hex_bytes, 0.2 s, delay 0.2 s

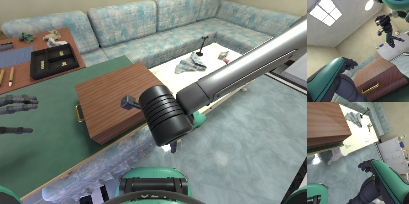R 90 325 112, 16 95 -25, 55 13 83, 96, tips 15 -12 123, 21 106 124, 4 106 125, -13 107 122, -28 104 102. L -391 293 147, 63 67 39, -55 74 -40, 96, tips 15 12 123, 21 -105 124, 4 -106 125, -12 -107 122, -27 -101 104. Base. Head 0 42. Camera 1213, 0 81 59, 100 0 0

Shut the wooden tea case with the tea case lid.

done
